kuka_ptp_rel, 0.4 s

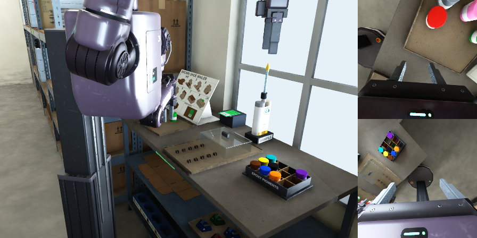R joints 164 -5 -137 89 -30 75 -166, 443 28 541, 0 0 -100, 0 -100 0, 110. L joints -5 3 87 101 19 -106 51, 46 613 98, 0 -1 -100, 38 92 -1, 56. Torso joints 814. Base. Camera 325 -746 608, -15 93 -35, 99 16 1

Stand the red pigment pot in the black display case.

R: PTP_REL {A1 -0.02, A2 0.07, A3 -0.10, A4 0.04, A5 0.03, A6 -0.02, A7 -0.08}
L: PTP_REL {A1 -1.14, A2 11.71, A3 9.93, A4 -15.33, A5 1.24, A6 2.91, A7 -1.28}
